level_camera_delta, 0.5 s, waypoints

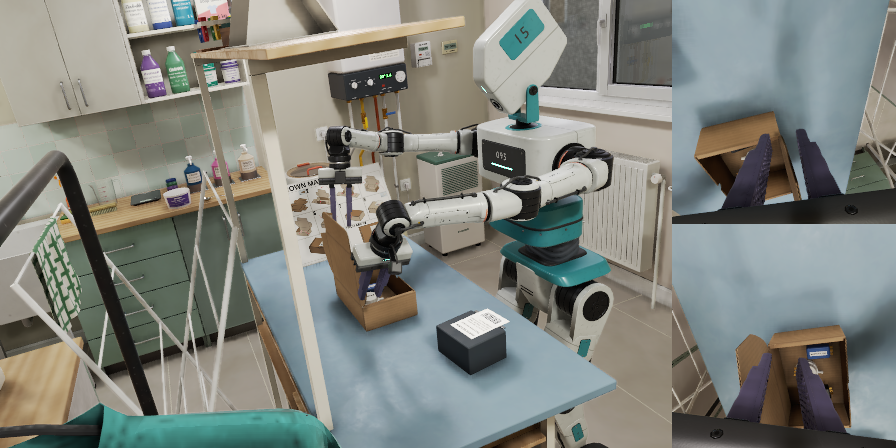R -65 554 1461, -11 97 -20, 99 11 1, 32. L -8 615 1116, -27 87 41, -93 -14 -33, 32. Base. Camera 773, -5 36 93, 99 15 0

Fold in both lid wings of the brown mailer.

R447481493502463504500 L491507526500500500500 B500500500
